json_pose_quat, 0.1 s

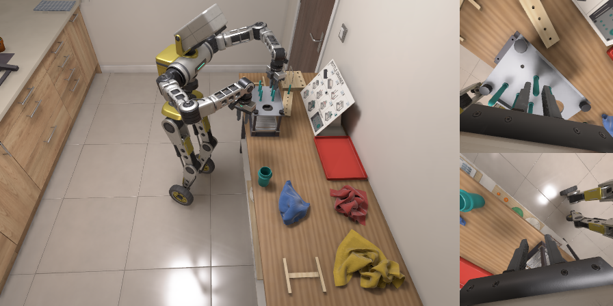R 430 -142 228, 0 0 -100, -99 13 0, 33. L 475 178 234, 0 0 -100, 84 -54 0, 23. Base. Camera 825 -1172 1238, -27 60 -76, 90 44 3
{"right": {"position": [0.430, -0.142, 0.228], "rotation": [0.001, 0.658, -0.753, 0.001], "gripper": 0.033}, "left": {"position": [0.475, 0.178, 0.234], "rotation": [0.001, 0.878, 0.478, 0.001], "gripper": 0.023}, "base": [0.000, 0.000, 0.000]}

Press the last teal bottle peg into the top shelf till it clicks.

{"left": {"position": [0.476, 0.189, 0.261], "rotation": [0.000, 0.878, 0.479, 0.001]}}
